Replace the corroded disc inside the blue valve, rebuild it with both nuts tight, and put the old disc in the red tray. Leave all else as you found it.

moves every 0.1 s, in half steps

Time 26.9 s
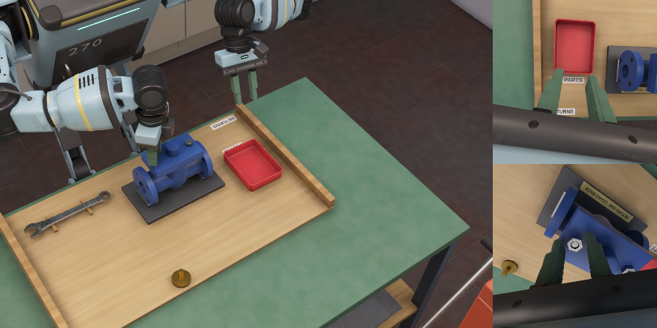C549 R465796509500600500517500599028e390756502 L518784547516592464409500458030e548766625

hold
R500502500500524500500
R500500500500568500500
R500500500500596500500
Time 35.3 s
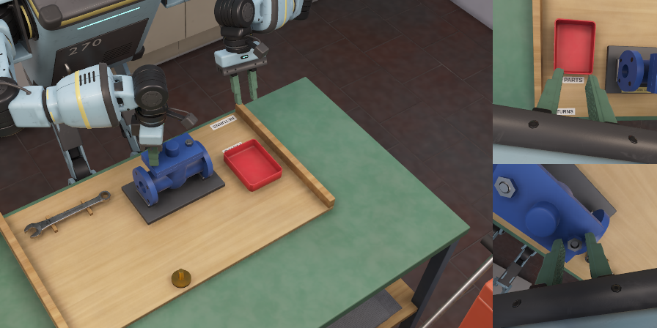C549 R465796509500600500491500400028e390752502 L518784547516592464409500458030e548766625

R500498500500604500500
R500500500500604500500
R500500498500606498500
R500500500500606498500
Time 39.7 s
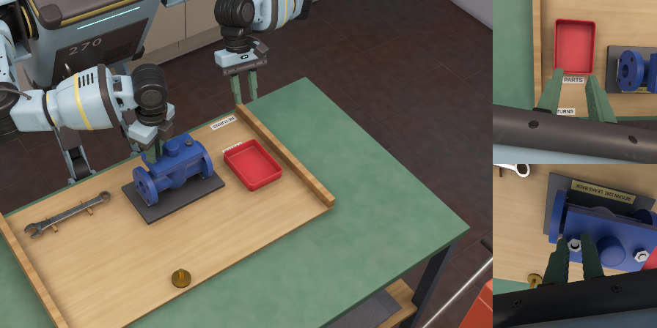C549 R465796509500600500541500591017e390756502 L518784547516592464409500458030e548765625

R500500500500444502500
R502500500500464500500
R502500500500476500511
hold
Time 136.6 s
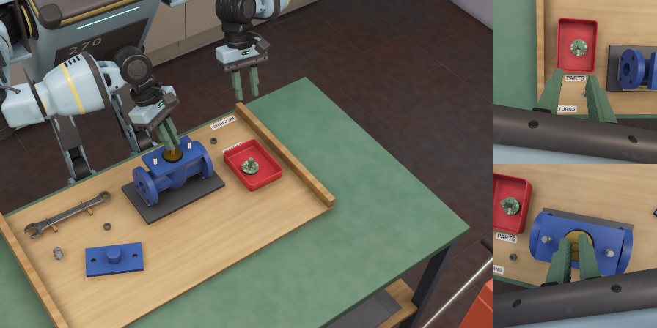C549 R476793515539589476448500414011e384754500 L518782548517592465410500457030e549747632

R500510500
R500510500
R500510500
R500510500
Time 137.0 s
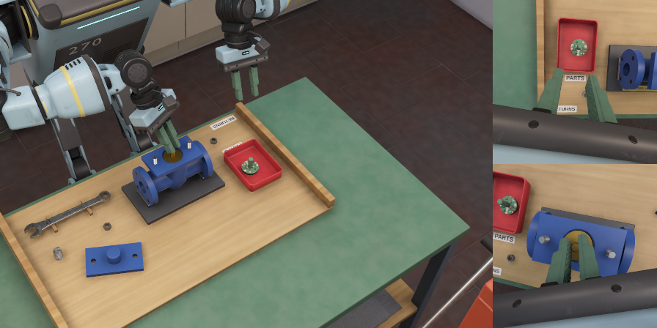C549 R476795515539589476448500414011e384756500 L518782548517592465410500457030e549747632

R498510500
R500510500
R500508500
R500508500
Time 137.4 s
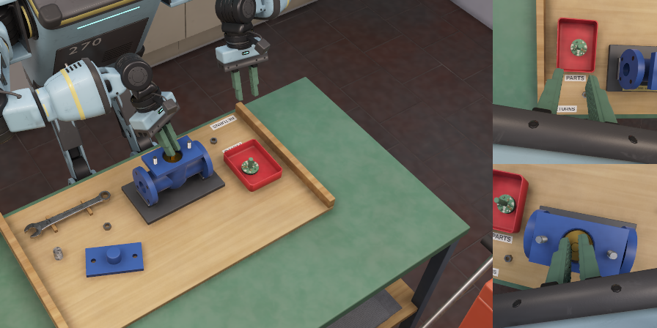C549 R476797515539589476448500414011e383757500 L518782548517592465410500457030e549747632

R500510500
R500510500
R500508500
R500506500
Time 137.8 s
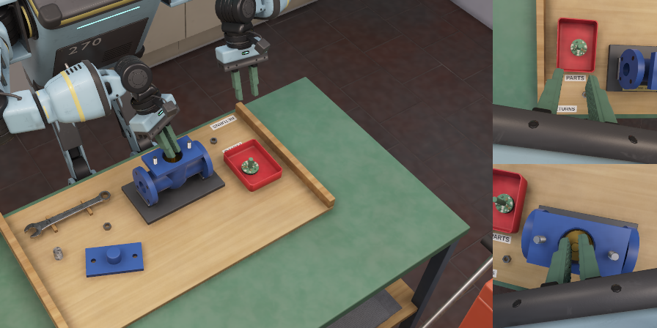C549 R476799515540589476448500415011e383758500 L518782549517592465410500457030e549747632

hold
hold
R500500500500500500500
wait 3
R500500500500500500515 L500500500
hold
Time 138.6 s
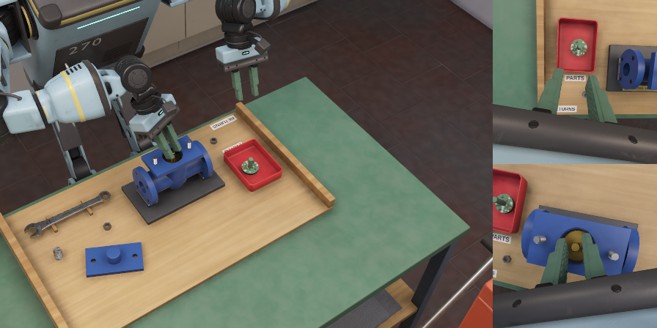C549 R476799515540589476448500415025e383758500 L518782548517592465410500457030e549747632

hold
hold
R500498500
R496490501
R487480498
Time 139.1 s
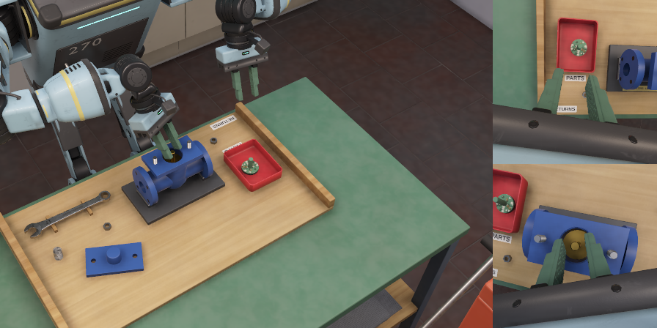C549 R475797515540589476448500414026e383758500 L518782548517592465410500457030e549747632

R478472490500504500500
R465466478500510502506
R452462464502514502500
R440468454502516502500
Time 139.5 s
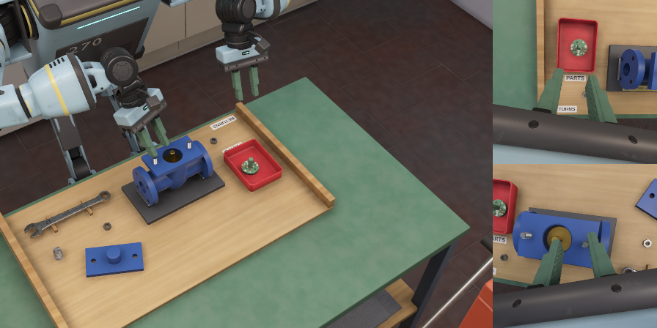C549 R467790509537589474441501419032e376754499 L519782549517592465410500457030e549747632

R430480442500518502500
R425498437500520502500
R425514437502522500500e425504500
R427528439502524500500
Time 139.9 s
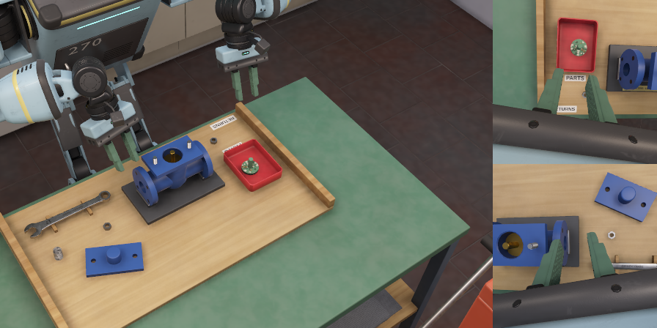C549 R450790496532589469429501429032e360755498 L518782548517592465409500457030e549747632

R425542439500524502500
R425552439500522502500
R427552439502522502500
R427554439502522502500
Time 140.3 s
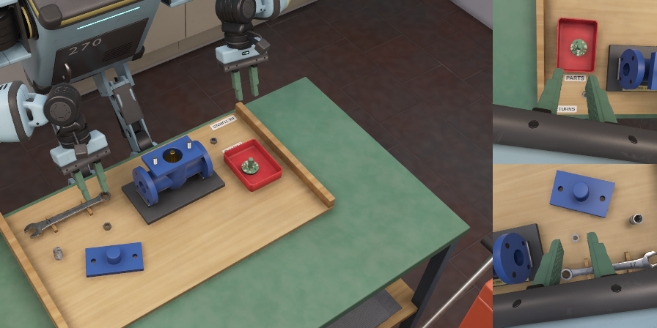C549 R433801482525590465418501443032e345760500 L518782548517592465410500457030e549747632

R428554441500522502500
R430552444500522502500e446514516
R435548447500520502500e456510516
R447540455500518500500
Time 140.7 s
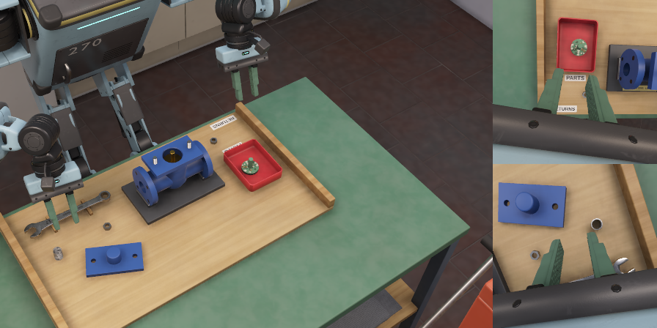C549 R418812470519591462410500456032e333764504 L518782548517592465409500457030e549747632

R458530463500514500500
R469524475500510502500
R486510488
hold
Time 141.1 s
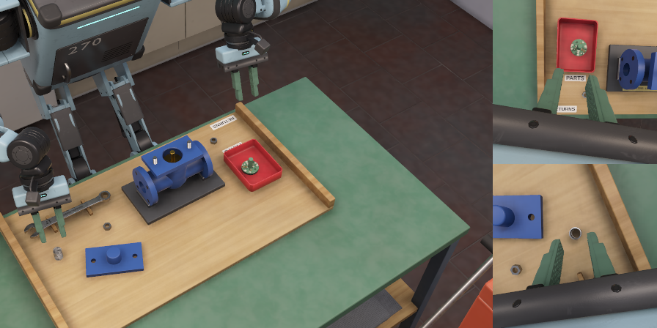C549 R413816466516591461407500462032e330766506 L518782549517592465410500457030e549746632

hold
hold
R503512495
R504526489
R506534487
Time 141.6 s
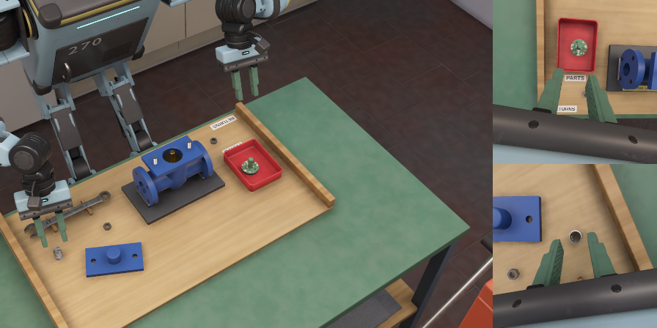C549 R413820464516591461407500462032e330767506 L518782548517592465410500457030e549746632

R506534487
R504528489
R504518491
R503508495
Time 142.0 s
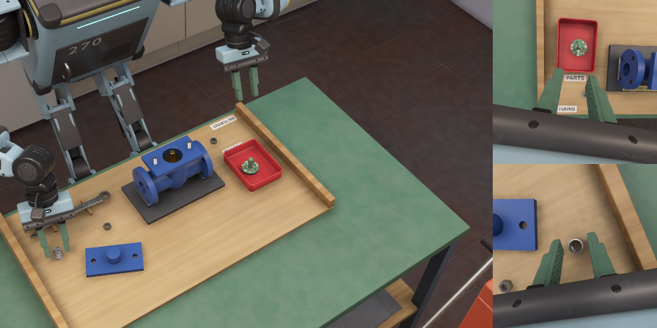C549 R414825462516591461407500462032e332769505 L518782548517592465410500457030e549746632

hold
hold
R500500500500500500481
hold
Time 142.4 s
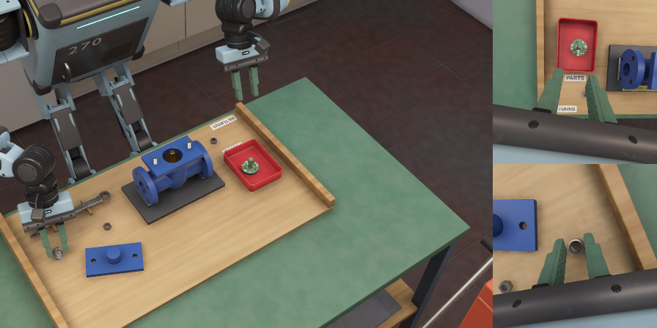C549 R414825462516591461407500462024e332769505 L518782548517592465410500457030e549746632

hold
hold
R500496500
R500488500500500500492
R500478500
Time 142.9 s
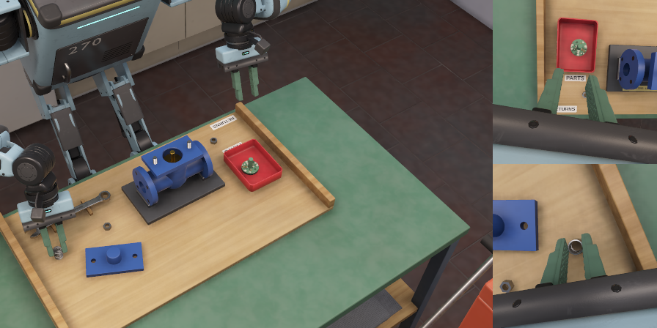C549 R414824462516591461407500462019e332769505 L518782548517592465410500457030e549746632

R500474500
R500474500
R498478500
R500484500
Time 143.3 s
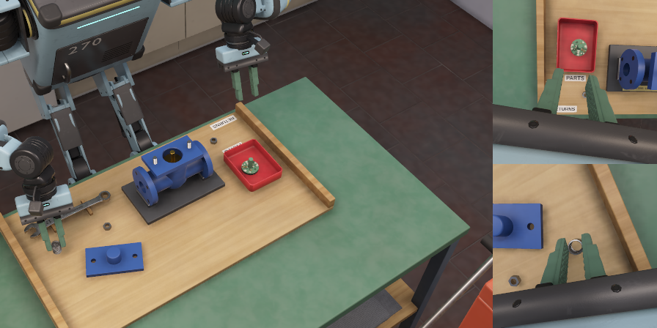C549 R414819462516591461407500462019e332768505 L518782548517592465410500457030e549746632

hold
hold
hold
R513488514500496500500e506488497
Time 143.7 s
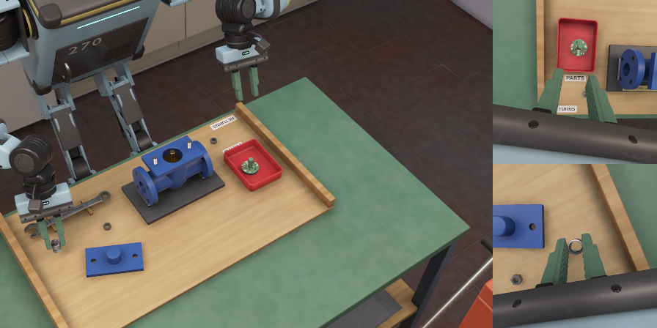C549 R414818462516591461407500462019e332767505 L518782548517592465410500457030e549746632

R530474527500490500500
R542460537500486500500
R549452544500484500500
R558446550500482500500
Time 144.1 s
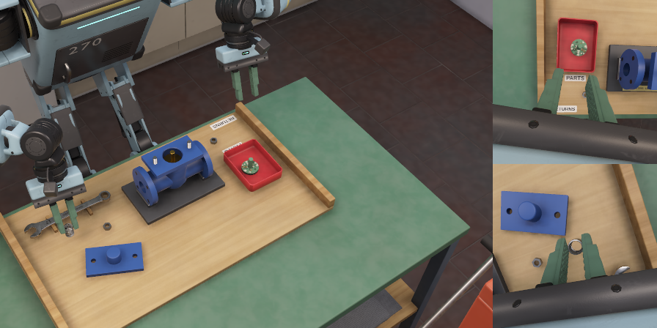C549 R423810470520591463412500453019e337764503 L518782548517592465410500457030e549747632

R566442557502480500500
R568438558502480500500
R566438559500480500500e559464489
R569438560500478500500
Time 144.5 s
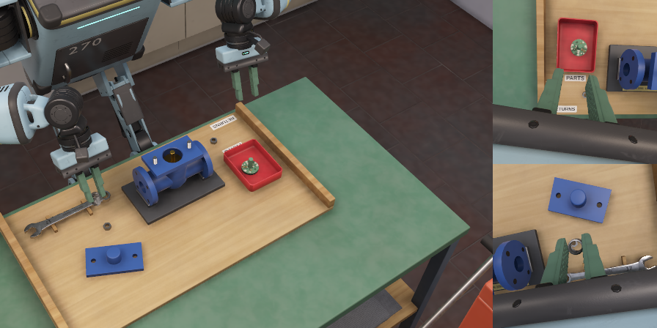C549 R438796482525591467420500440019e348758500 L518782548517592465410500457030e549746632

R568438558500478500500
R569446560500478500500
R569452560500478500500
R571468562500480500500
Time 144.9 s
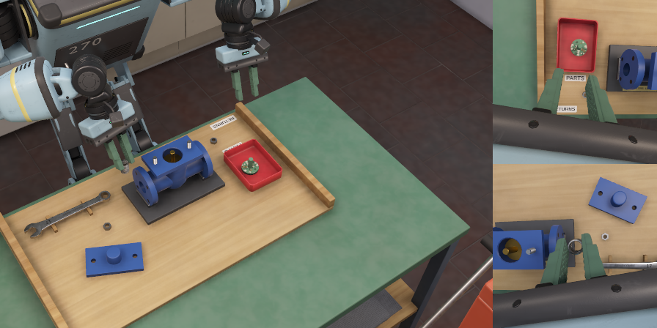C549 R453784495530591471431500427019e363752498 L518782548517592465410500457030e549746632

R571484564500480498500
R569504562500480500500e569492507
R566516559500480500500e561494509
R556524548500484498500e552506508
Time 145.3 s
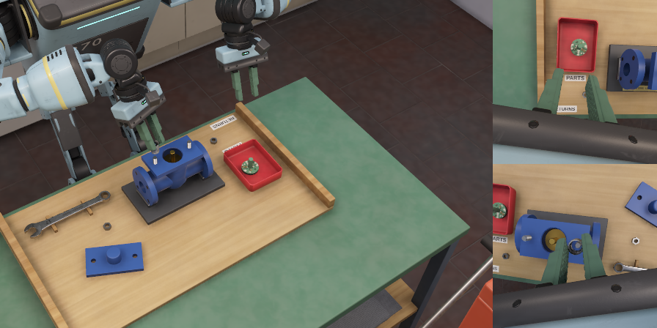C549 R469784509534591476443500418019e378750500 L518782549517592465410500457030e549747632

R542524537500488498500e540512507
R527524523500492500500e527510505
R515518513
R505512505
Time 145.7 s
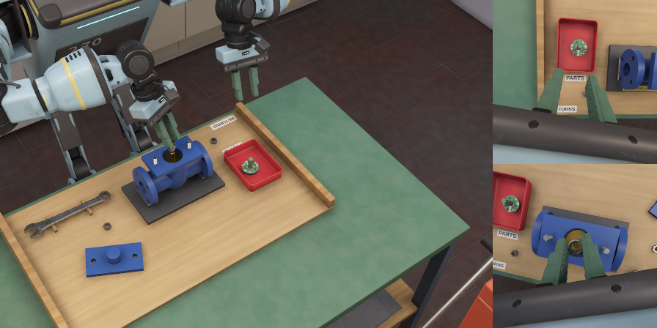C549 R476789515536591478448500414019e385752501 L518782548517592465410500457030e549747632

hold
R500500500
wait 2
R500502500
R500506500500498500500
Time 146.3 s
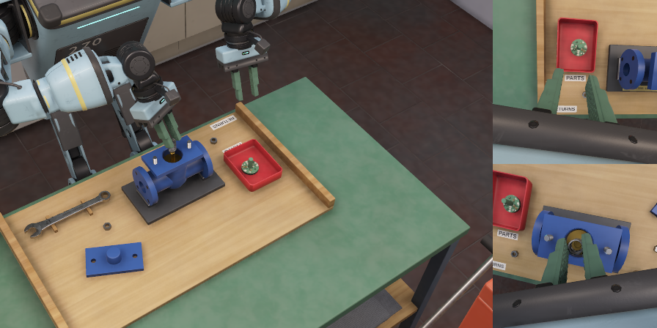C549 R476790515536591478449500414019e385752501 L518782548517592465410500457030e549746632

R500510500
R500510500
R500510500
R500512500
